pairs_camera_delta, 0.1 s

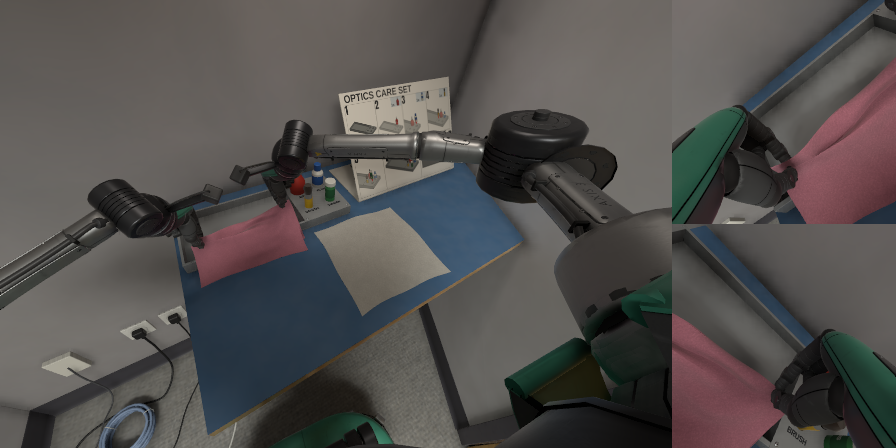R -137 -53 614, 3 68 73, -60 -57 56, 0, tips 16 43 123, 16 56 125, 7 45 63, -10 43 56, -22 42 51. L -299 38 543, 4 68 73, 40 66 -64, 0, tips 15 -40 123, 16 -55 124, 7 -45 63, -10 -43 56, -22 -42 51. Base. Head -23 40. Camera 493, 4 -70 -71

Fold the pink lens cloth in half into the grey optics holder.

R: position x=-16 y=-10 z=+27 rotation rx=+0.3 ry=-0.2 rz=+0.4 grip=+1 thumb thumb_x=+1 thumb_y=+11 thumb_z=-4 index index_x=+3 index_y=-13 index_z=-6 middle middle_x=+0 middle_y=+0 middle_z=+0 ring ring_x=+0 ring_y=+0 ring_z=+0 little little_x=+1 little_y=-1 little_z=+1 | L: position x=-14 y=-12 z=+21 rotation rx=+0.3 ry=-0.1 rz=+0.0 thumb thumb_x=+1 thumb_y=-10 thumb_z=-4 index index_x=+1 index_y=+9 index_z=-3 middle middle_x=+0 middle_y=+0 middle_z=+0 ring ring_x=+0 ring_y=+0 ring_z=+0 little little_x=+0 little_y=+0 little_z=+0 | base forward=+0 left=+0 turn_left=+0.0 | head pan=+0.1 tilt=-0.1
